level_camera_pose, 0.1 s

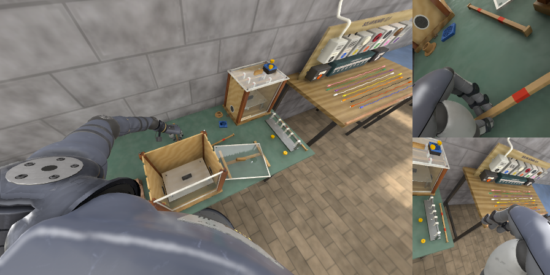R 491 146 219, 0 100 0, 36 0 93, 96, tips 15 -12 123, 21 106 124, 4 106 125, -13 107 122, -28 104 102. L -193 783 506, 2 100 1, -95 2 -31, 5, tips 16 -35 124, 24 -54 126, 7 -55 126, -10 -43 56, -22 -42 51. Base. Head 21 56. Camera 1528, 0 83 55, 100 0 0
R623536305500600500536500593096t500500500i500500500m500500500r500500500l500500500 L452696377502600501405502469005t500500500i500500500m500500500r500500500l500500500 B500500500 E500500

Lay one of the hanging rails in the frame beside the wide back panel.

L451688376502600500405502470000t501482494i498508496m499509496 E499500
